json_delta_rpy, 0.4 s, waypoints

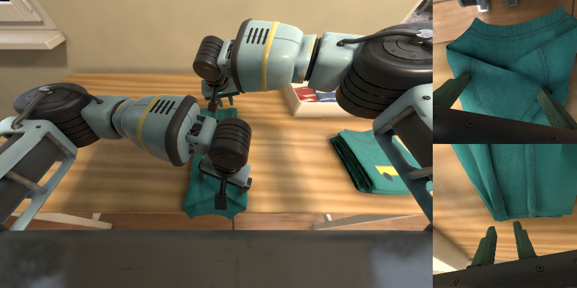R 642 -36 887, 37 -24 -90, 4 97 -24, 28. L 358 -18 820, 2 3 -100, 39 92 4, 110. Base. Head 0 55. Camera 206 0 1239, 57 0 -82, 0 -100 0

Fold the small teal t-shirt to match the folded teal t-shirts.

{"right": {"position": {"x": 1.7, "y": -14.1, "z": 3.0}, "rotation": {"roll": 1.2, "pitch": 3.7, "yaw": 9.0}, "grip": 0.28}, "left": {"position": {"x": 9.3, "y": 7.1, "z": 28.8}, "rotation": {"roll": -0.1, "pitch": -0.1, "yaw": -1.5}, "grip": 0.92}, "base": {"forward": -0.1, "left": 0.0, "turn_left": 0.0}, "head": {"pan": 0.0, "tilt": -0.1}}
